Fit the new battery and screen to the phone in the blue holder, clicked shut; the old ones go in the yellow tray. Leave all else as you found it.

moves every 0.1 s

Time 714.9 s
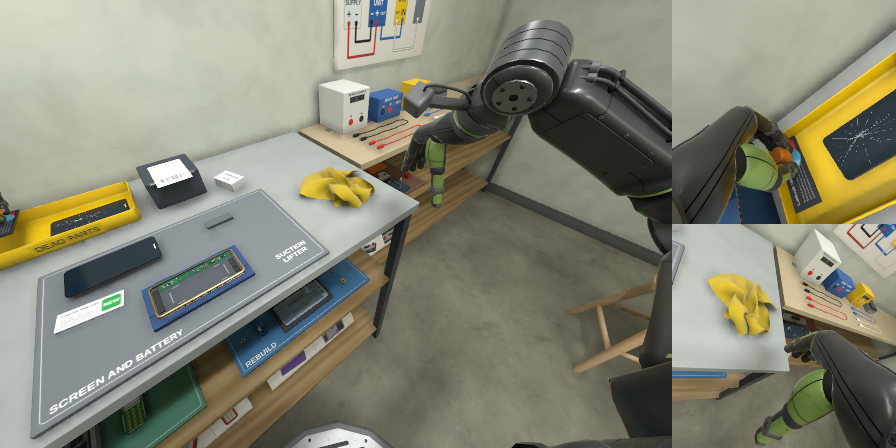C542 R541564346500600499481501598096t515488623i521606624m504606625r487607622l472604602e611548298 L331581342500600500564500423009t516464624i521440624m504439624r490459561l479460556e378539254

L497498502500499501500
L501498500500500501500
hold
hold
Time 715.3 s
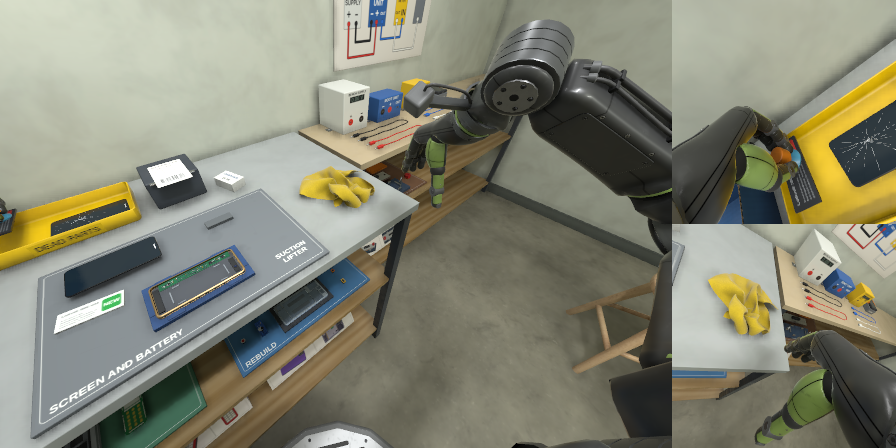C542 R541563346500600499481501598096t515488623i521606624m504606625r487607622l472604602e611548299 L330581343499600500565501424009t516464624i521440624m504439624r490459561l479460556e378539256

hold
hold
L502498499
hold
hold
L501498499
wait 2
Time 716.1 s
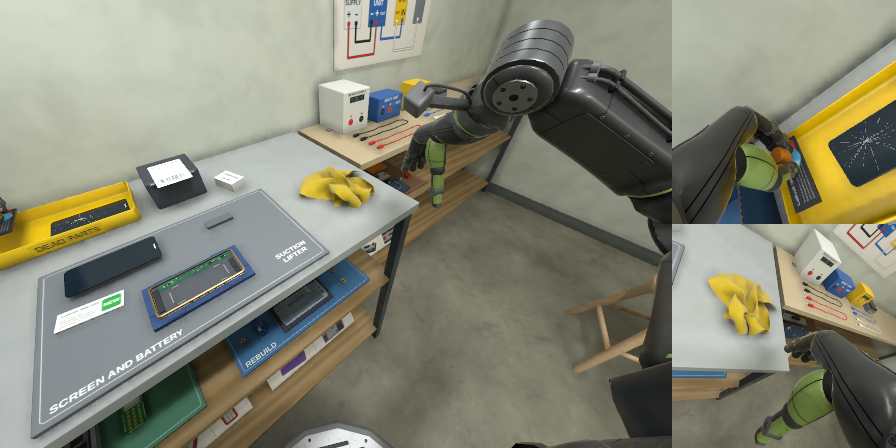C542 R541563346500600499481501598096t515488623i521606624m504606625r487607622l472604602e611548299 L330581343499600500565501424009t516464624i521440624m504439624r490459561l479460556e378539255

L503509502
L504520505500501500500
L503525504
L502522501
